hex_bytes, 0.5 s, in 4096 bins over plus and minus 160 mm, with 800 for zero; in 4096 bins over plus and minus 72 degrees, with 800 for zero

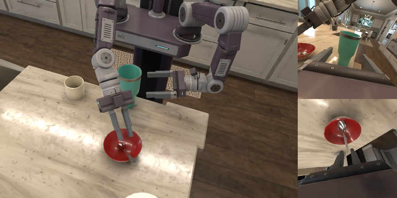R -5 670 461, 35 68 -65, 88 0 47, 26. L 78 663 714, -98 17 3, 3 0 100, 110. Camera 1712, 8 72 69, 99 -11 0

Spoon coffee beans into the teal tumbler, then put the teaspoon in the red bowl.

7F37FA7BE800800800C3D7F27F779E800800800007
